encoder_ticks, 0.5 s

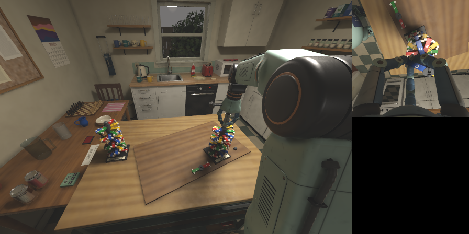R joints 36 8 92 3 75 17, 371 -255 1203, 0 0 -100, 59 -81 0, 14, tips 0 -15 144, 14 7 144, -12 7 144. Torso joints 303. Base. Head -25 35. Camera 50 173 1573, 75 -35 -57, -42 -91 0
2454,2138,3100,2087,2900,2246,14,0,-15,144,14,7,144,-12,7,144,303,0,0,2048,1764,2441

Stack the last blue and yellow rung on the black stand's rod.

2452,2145,3131,2087,2861,2243,0,0,3,134,-10,-6,127,12,-7,127,303,0,0,2048,1766,2441
